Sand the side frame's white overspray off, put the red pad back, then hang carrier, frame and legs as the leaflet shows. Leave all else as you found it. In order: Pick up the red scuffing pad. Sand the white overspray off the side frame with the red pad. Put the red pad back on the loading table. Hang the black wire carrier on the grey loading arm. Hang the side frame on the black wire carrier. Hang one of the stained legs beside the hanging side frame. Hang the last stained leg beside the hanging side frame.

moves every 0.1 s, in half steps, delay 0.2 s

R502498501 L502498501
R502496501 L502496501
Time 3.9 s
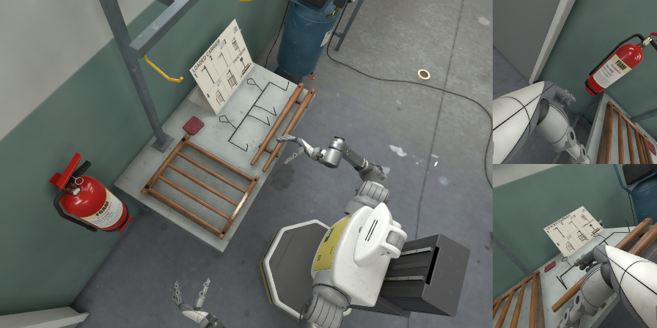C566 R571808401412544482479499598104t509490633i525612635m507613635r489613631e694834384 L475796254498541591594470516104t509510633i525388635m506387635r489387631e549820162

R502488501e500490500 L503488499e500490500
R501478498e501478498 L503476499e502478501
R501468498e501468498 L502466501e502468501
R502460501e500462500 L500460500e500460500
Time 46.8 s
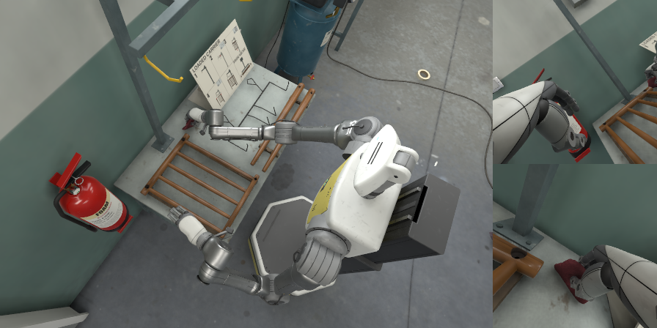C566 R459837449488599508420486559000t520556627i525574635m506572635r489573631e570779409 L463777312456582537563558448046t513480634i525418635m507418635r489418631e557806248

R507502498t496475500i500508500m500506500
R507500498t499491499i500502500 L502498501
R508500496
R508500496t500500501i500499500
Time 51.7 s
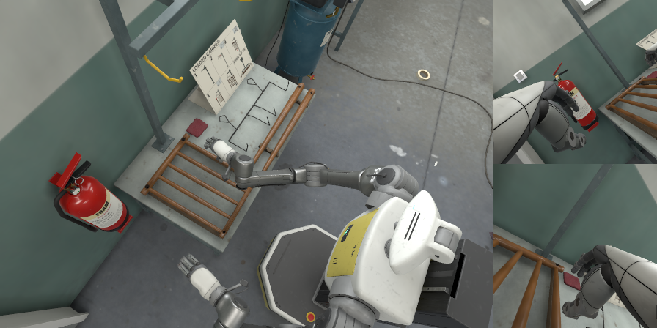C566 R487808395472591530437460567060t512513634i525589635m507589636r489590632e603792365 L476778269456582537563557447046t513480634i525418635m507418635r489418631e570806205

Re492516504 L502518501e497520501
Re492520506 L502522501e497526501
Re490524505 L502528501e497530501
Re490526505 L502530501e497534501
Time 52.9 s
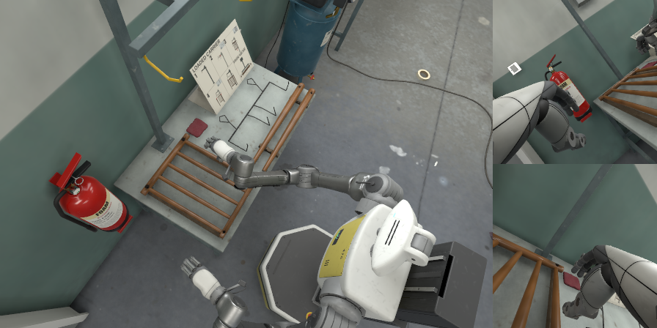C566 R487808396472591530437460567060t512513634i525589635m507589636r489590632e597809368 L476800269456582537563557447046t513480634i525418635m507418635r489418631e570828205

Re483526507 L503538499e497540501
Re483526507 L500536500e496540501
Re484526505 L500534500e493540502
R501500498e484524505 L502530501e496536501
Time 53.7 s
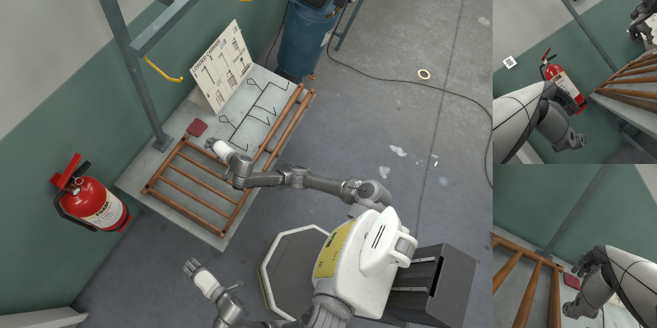C566 R487809395472591530437460567060t512513634i525589635m507589636r489590632e591819371 L476815269456582537563557447046t513480634i525418635m507418635r489418631e569844205

L502508501e499508502
Le497504501
hold
hold
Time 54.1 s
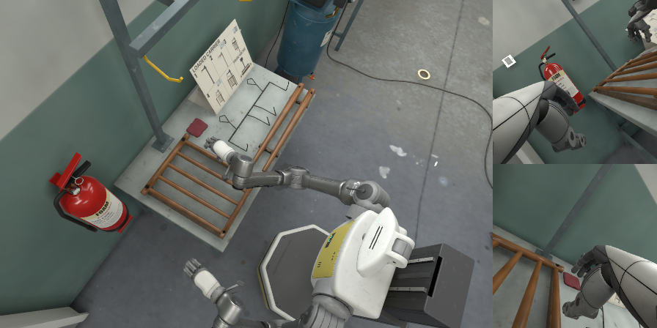C566 R487808395472591530437460567060t512513634i525589635m507589636r489590632e590820371 L476817269456582537563557447046t513480634i525418635m507418635r489418631e569846205

R517498518497508503500t500499500i500501500m500501500r500501500
R534496538494516506500t499496500i500505500m500505500r500505500
R547494557489524509500t499492500i500508500m500508500r500508500
R558492570486530510500t498490500i500510500m500510500r500510500
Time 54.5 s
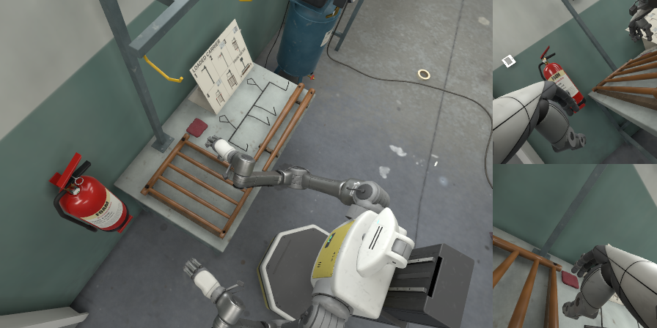C566 R491808399472592529442460571063t512511634i525590635m507591636r489591632e592821372 L476817269456582537563557447046t513480634i525418635m507418635r489418631e569846205

R563492579486534510500t498489500i500510500m500510500r500510500
R567490582488534511500t498489500i500511500m500511500r500510500e522504517
R567492580488534511500i500507500e521502519
R567496580486534510500e517500514
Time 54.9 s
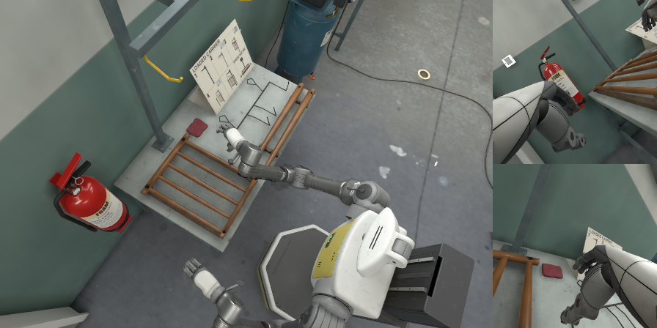C566 R503807415471592526464464586091t510497634i525604636m507604636r488604632e597823374 L476817269457582537563557447046t513480634i525418635m507418635r489418631e569846205

R565498579486536512500e513500511
R565502579486536512500e515498513
R565506579486534510500
R565508579486534510500
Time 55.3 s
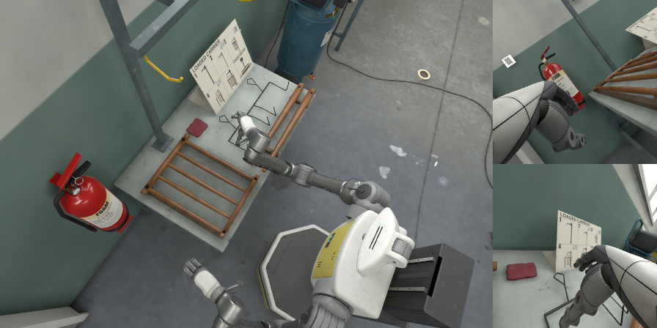C566 R518806433469592523491473596098t509494634i525608636m507608636r488608632e600823377 L476817269456582537563557447046t513480634i525418635m507418635r489418631e569846205

R565512579488534511500
R565514579488534511500
R565516579486536510500e510492520
R566518577486536510500e509490524
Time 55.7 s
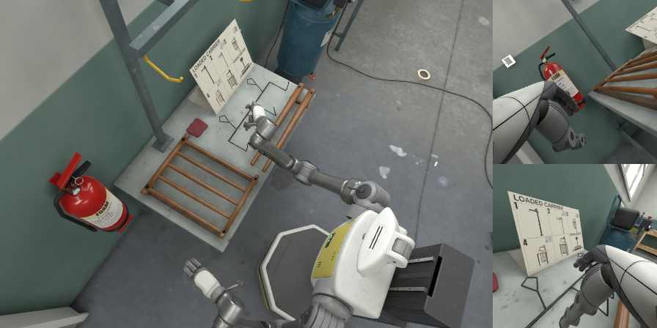C566 R532809450466592522517483597098t509494634i525608636m507608636r488608632e603823379 L476817269456582537563557447046t513480634i525418635m507418635r489418631e570846205

R564518577488534511500e508488521
R559516571488530511500e506486521
R547512557491524508500
R534508538494518505500
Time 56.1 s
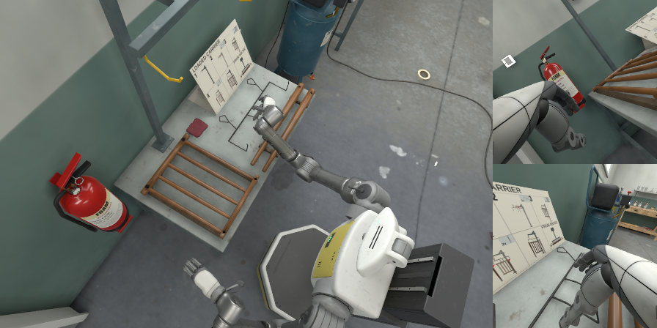C566 R545813467464591521542496591098t509494634i525608636m507608636r488608632e605820384 L476817269456582537563557447046t513480634i525418635m507418635r489418631e569846205

R519502519497510501500
hold
R500498500
hold
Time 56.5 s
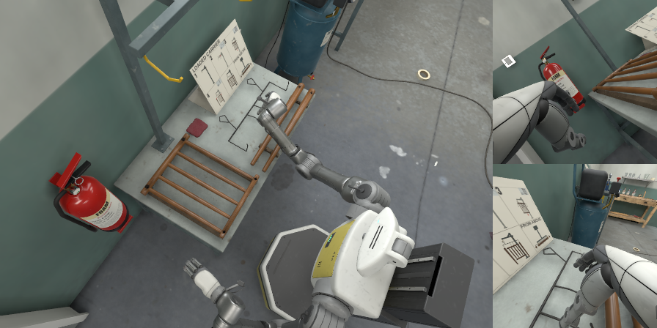C566 R550815472463591521549500587098t509494634i525608636m507608636r488608632e605819386 L476817269456582537563557447046t513480634i525418635m507418635r489418631e569846205

R500500500
R496508501495500494500
R491520503492500487500
R483532507488500477500
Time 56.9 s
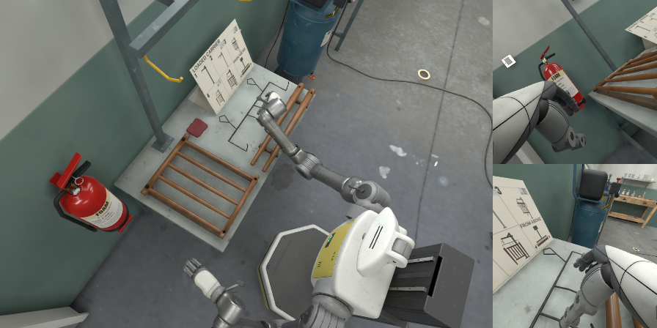C566 R549816472465592520549500587098t509494634i525608636m507608636r488608632e605818386 L476817269456582537563557447046t513480634i525418635m507418635r489418631e569846205

R481540509486500472500
R480544510484500472500
R482546509485500474500
R487550507491500482500
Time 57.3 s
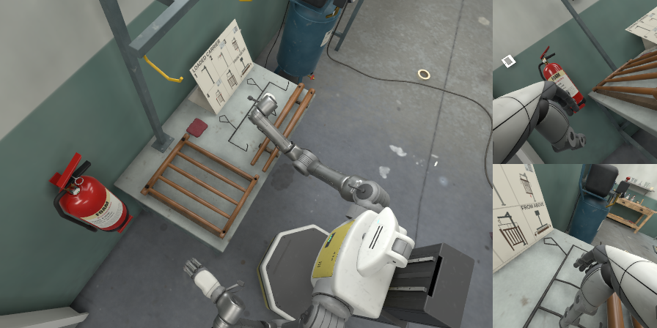C566 R546824474481597511549500587098t509494634i525608636m507608636r488608632e600814389 L476817269456582537563557447046t513480634i525418635m507418635r489418631e569846205

R495552503495500490500
R500544500
R501534498
R501518498
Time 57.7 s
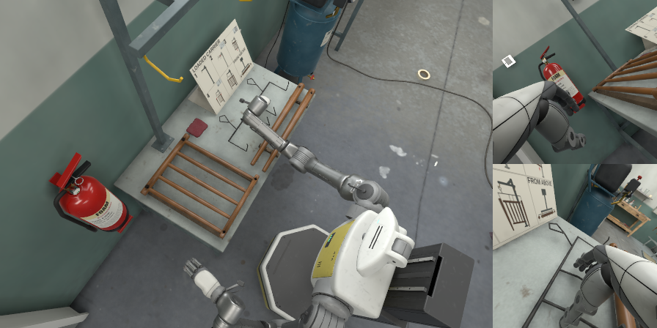C566 R545836475493600504550500587098t509494634i525608636m507608636r488608632e595809390 L476817269456582537563557447046t513480634i525418635m507418635r489418631e569846205

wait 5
R501496498
hold
hold
hold
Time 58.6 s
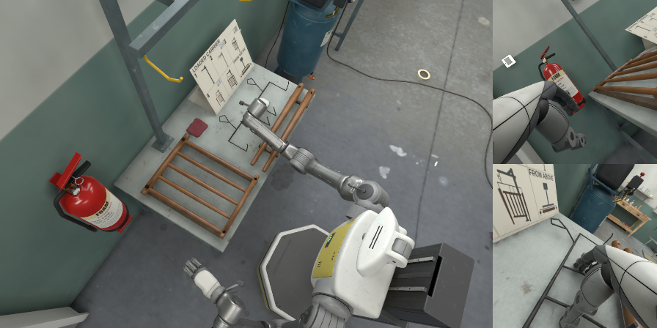C566 R544838475492600504549500587098t509494634i525608636m507608636r488608632e595810389 L476817269456582537563557447046t513480634i525418635m507418635r489418631e569846205

R502498501t500501500i500497500m500497500r500498500
Rt501505500i500494500m500494500r500494500
R502498501t501508500i500491500m500491500r500491500
Rt501509500i500490500m500490500r500490500
Rt501508500i500490500m500489500r500490500
Rt500497500i500490500m500489500r500490500
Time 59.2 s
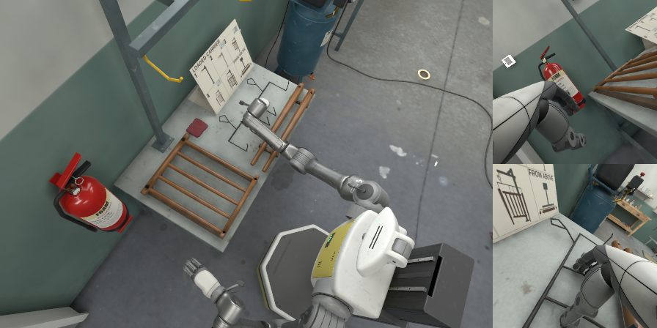C566 R545838475493600504550500587083t510501634i525599636m507600636r488600632e595810389 L476817269456582537563557447046t513480634i525418635m507418635r489418631e569846205

Ri500502500m500489500r500489500
Rm500489500r500501500
Rt500498500m500489500
Rt500508501i500495500m500500499r500498499
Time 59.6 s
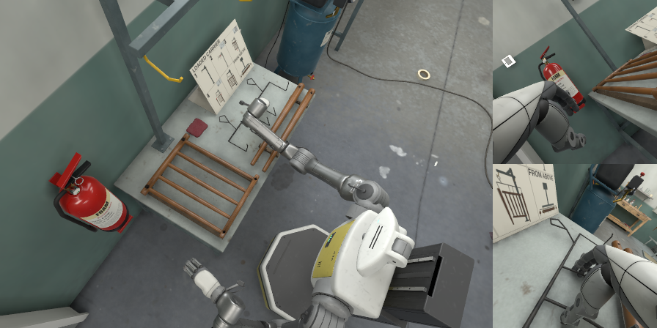C566 R545839475492600504550500587076t510498634i525594636m506586636r488588632e595810389 L476817269456582537563557447046t513480634i525418635m507418635r489418631e569846205

Rt501530500i499483499m500496498r500497499
R501494498t503548496i499474498m500492497r500494499
R503474499t503548493i499475496m500486496r500493499
R501452498t502544492i498470495m500485496
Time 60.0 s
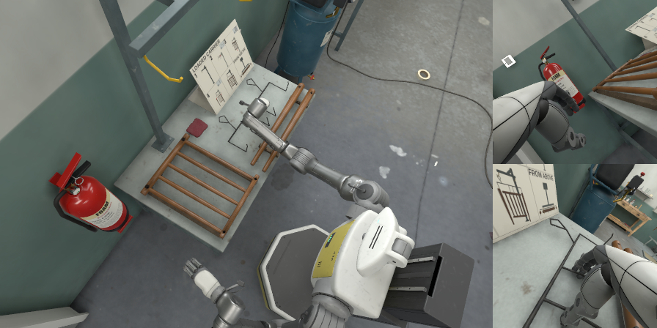C566 R545839475492600504550500587069t511503635i525592636m506585635r488589631e595810389 L476817269456582537563557447046t513480634i525418635m507418635r489418631e569846205

R501434498t501539490i498467493m499485496r500492500
R501424496501500503500t501538491m499488498r500493500
R501416490506500508500t501538491m500492499r500494500e501488511
R501410484510500514500t500539491i497472495m500495500r500495500
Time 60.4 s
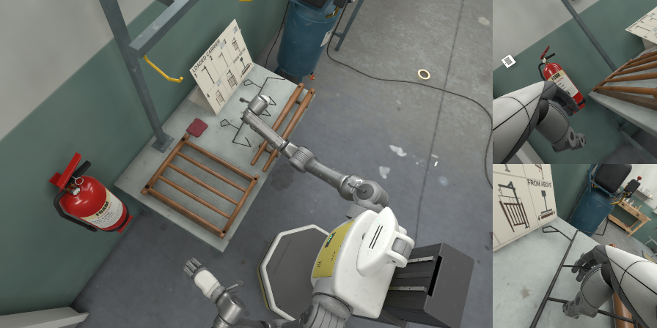C566 R544828475492600504550500587050t513514634i525587634m506573632r489582630e594807391 L476817269456582537563557447046t513480634i525418635m507418635r489418631e569846205

R501408475512500521500t500540491i497473496r500495500
R501406469514500528500t500540491
R504410466516500530500t500540491
R503418470514500528500t499540491i498472495
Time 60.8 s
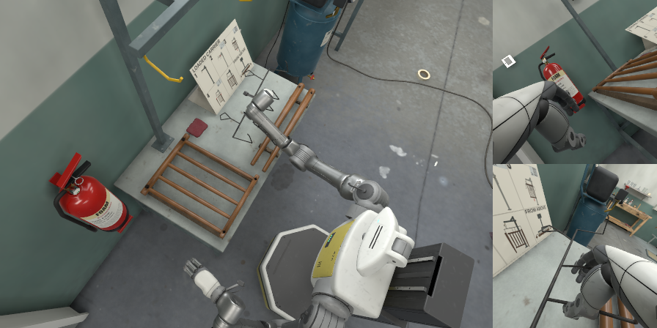C566 R544810471480597512549500587051t512513633i525586634m506573633r489580631e595808391 L476817269456582537563557447046t513480634i525418635m507418635r489418631e569846205

R501436475512500521500t499540491
R502454482508500515500t499540491
R503476490504500508500t499540491r500495499
Rt498540491
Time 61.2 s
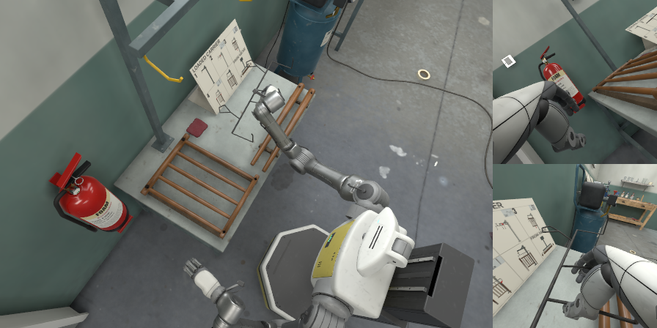C566 R544794466463590522549500587051t512513633i524586634m506573633r489580631e594810388 L476817269456582537563557447046t513480634i525418635m507418635r489418631e569846205

R500496500t498540491
Rt498540491r500497500e505500504
Rt497540491
Rt497540491m501495499
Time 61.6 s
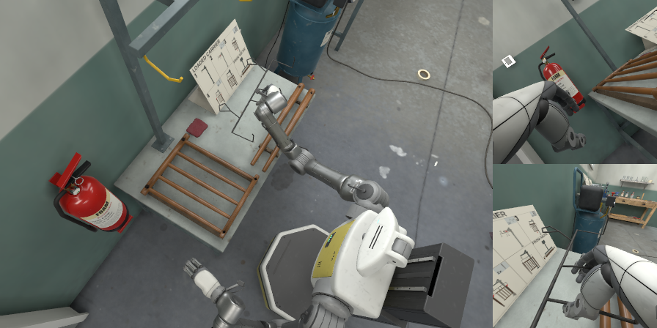C566 R544792465461589522549500587051t512513633i524586634m506573633r489579630e594810388 L476817269456582537563557447046t513480634i525418635m507418635r489418631e569846205

R501494496501500503500t497540491
R498478485504498508500t496540491
R493458470506494514500t496540491
R487436456508492521500t496540491m500495499
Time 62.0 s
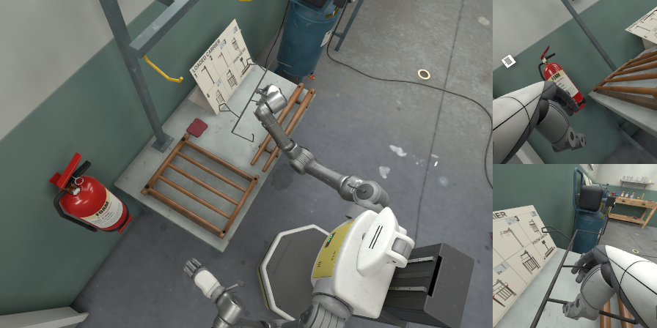C566 R543792465460589523549500587051t512513633i525586634m507573634r489579630e594810388 L476817269456582537563557447046t513480634i525418635m507418635r489418631e569846205

R482420444509490526500t496540491e481496488
R481414440510488528500t495540491i499473495r500496500
R481414440509486530500t495540491
R479414439511486531500t495540491
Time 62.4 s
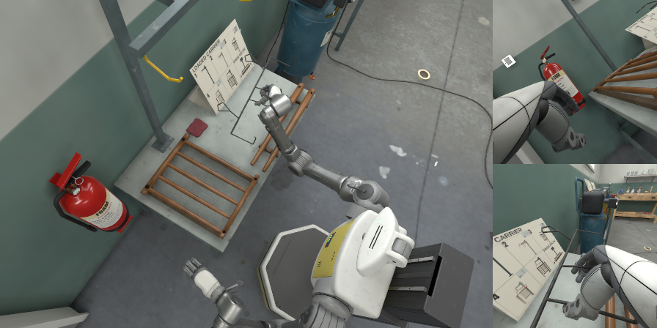C566 R540780457447581525544502590051t512513633i525586634m507573634r489579630e592810386 L476817269456582537563557447046t513480634i525418635m507418635r489418631e569846205

R479412439511488531500t494540490
R479414439509488530500t494540490m500496499e466484483
R479414441509488530500t494540491e467482483
R479414441509490530500t494540491e464480480
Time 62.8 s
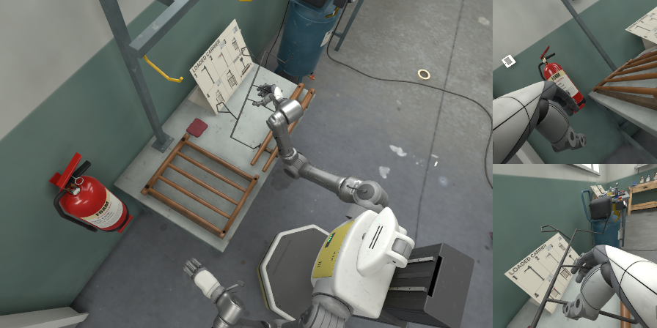C566 R534758442426563525534503594050t512513633i526586634m507573634r489579630e583807381 L476817269456582537563557447046t513480634i525418635m507418635r489418631e569846205

R479416439510492528500t494540491
R478416436510492528500t493540491
R478416436510494528500t493540491
R478418436509498530500t493540491
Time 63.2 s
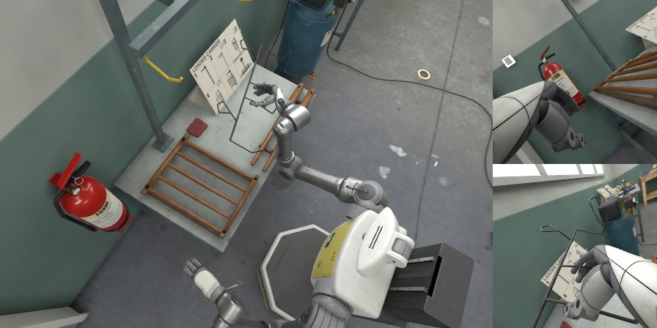C566 R528740429413544523527503596050t512513633i526586634m507573634r489579630e574802376 L476817269456582537563557447046t513480634i525418635m507418635r489418631e569846205

R478418436509500530500t493540491e467476473
R478418436508500528500t492540491m500496500
R477420434508502528500t492540491e474472488
R477420434508504528500t492540491e482470498
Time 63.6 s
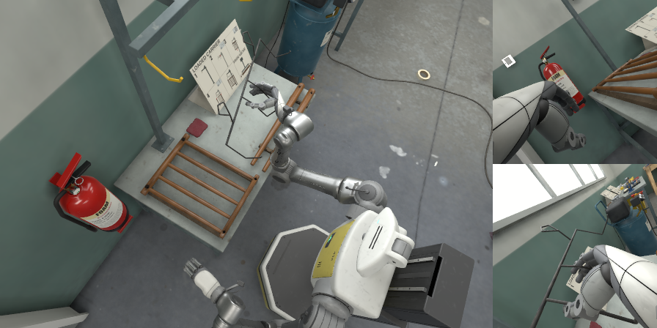C566 R523721415406522524525501597050t512513633i526586634m507573634r489579630e566795370 L476817269456582537563557447046t513480634i525418635m507418635r489418631e569846205

R477420434508506528500t492540491m500495499e476466488
R477420432506508527500t492540491e467462471
R473422431506510527500t491540491e472456483
R473422431506510527500t491540491e477452495
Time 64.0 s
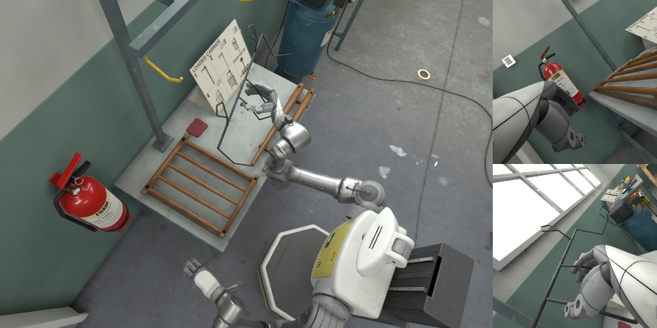C566 R517703401404501529529501596050t512513633i526585634m507573634r489579630e560788367 L476817269456582537563557447046t513480634i525418635m507418635r489418631e570846205

R477422434504510526500t491540491e473448487
R475420431504510526500t491540491i497475496r501495499e467446471
R475420431507510525500t490540491m500497499e469446465
R476418438505510523500t490539491e472442468
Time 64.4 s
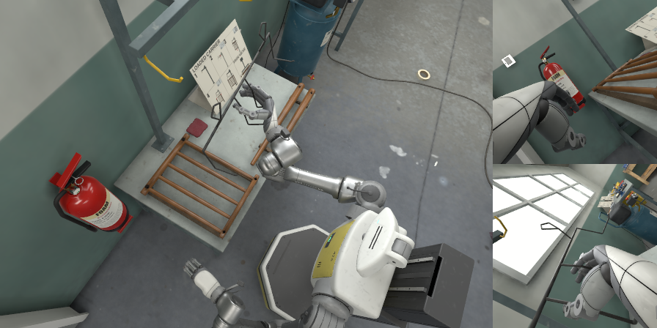C566 R511685386409482537537504593049t513513633i526584634m507572634r489579630e554776363 L476817269456582537563557447046t513480634i525418635m507418635r489418631e569846205

R474416450504508520500t490538491i499488499r500495500e475434471
R472416475504506514500t489538490e481428481
R474418496502502507500t489538490r500495500e487430489
R481432509t489538490e492436498
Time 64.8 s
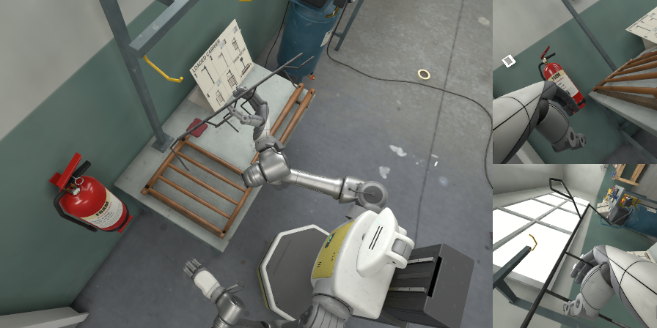C566 R506669375415467542542507590042t513515633i524576633m507570633r490577630e549765357 L476817269456582537563557447046t513480634i525418635m507418635r489418631e570846205

R488448511t489538490i500486498r500495499e500448513
R495472509500500500500t488538490
R501490504t488538490
Rt488538490i499487498
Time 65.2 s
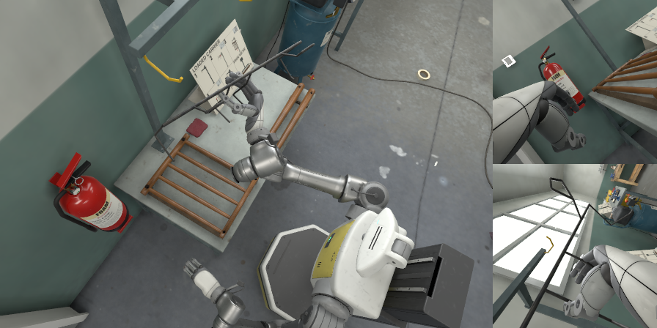C566 R500654375417464543543508590043t513515633i525577634m507570633r490577630e547750357 L476817269456582537563557447046t513480634i525418635m507418635r489418631e569846205

R506498502t488538490
Rt488538490
Rt488538490
Rt488538490
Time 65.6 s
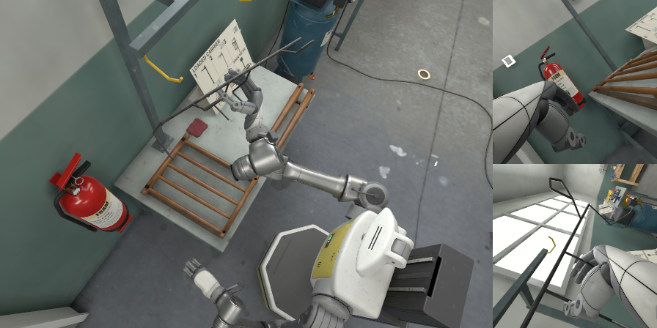C566 R500654375417464543543507590043t513515632i525577633m507570633r490576629e547750357 L476817269456582537563557447046t513480634i525418635m507418635r489418631e569846205

R507500504t488538490
Rt488538490
Rt488538490
Rt488538490
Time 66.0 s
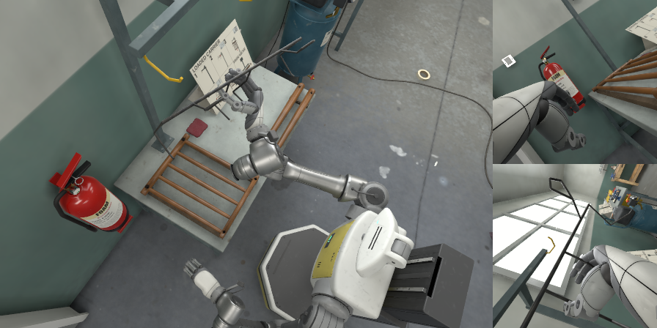C566 R500654376417464543543507590043t513515632i525577633m507570633r490576629e548750358 L476817269457582537563557447046t513480634i525418635m507418635r489418631e569846205

Rt488538490
R502496501499498497500t488538490
R501496503494494492500t488538490
R501498504492490487500t488538490
R498498506491488482500t488538490
R496498507488486477500t488538490i499488498
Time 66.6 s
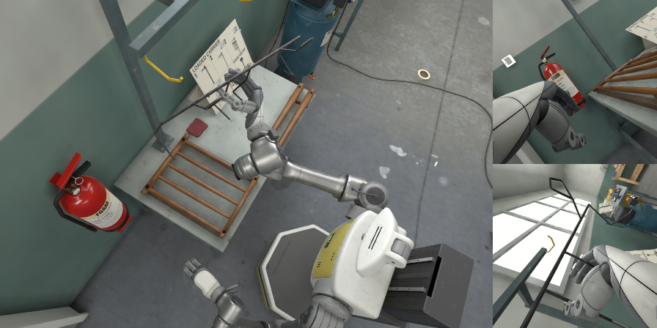C566 R500654376415468541541508591043t513515632i525577633m507570633r490576629e547749357 L476817269457582537563557447046t513480634i525418635m507418635r489418631e569846205

R494496506488484477500t488538490
R494496506488484477500t488538490
R496496507488484477500t488538490i499489499
R496496507488484477500t488538490e501462496
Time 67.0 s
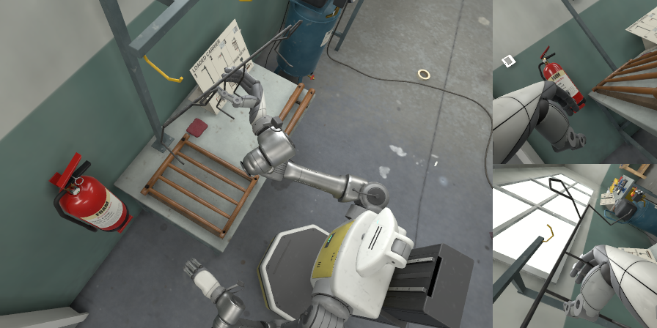C566 R498655377407485533532510594042t513515632i525576633m507570633r490576629e546743354 L476817269456582537563557447046t513480634i525418635m507418635r489418631e569846205

R496496507488484477500t488538491e503464499
R495498509488486477500t488538490i499487498e503466497
R496498507491488482500t488538490e503472497
R499496504493492487500t488538490
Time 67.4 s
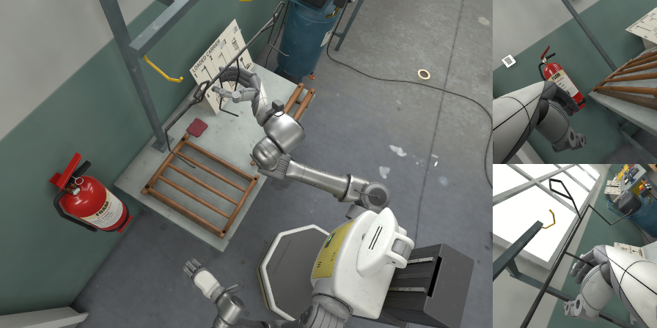C566 R495656378402503522522514597043t513515632i525577633m507570633r490576629e547735353 L476817269456582537563557447046t513480634i525418635m507418635r489418631e570846205

Rt488538491i499488499
Rt488538491
Rt488538490m501500500
Rt488538490
